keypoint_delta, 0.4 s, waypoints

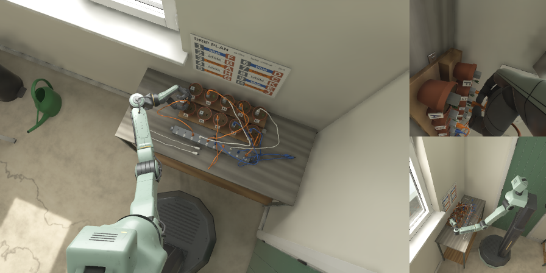R -79 1381 521, 86 35 -37, 43 -10 90, 1, tips 24 41 129, 25 67 131, 8 54 75, -14 51 68. Base. Camera 1519, 0 97 24, 100 0 0

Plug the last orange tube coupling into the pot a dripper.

R500500500502499504498500496t501505498i501496498m500500501r500500500 B500500500
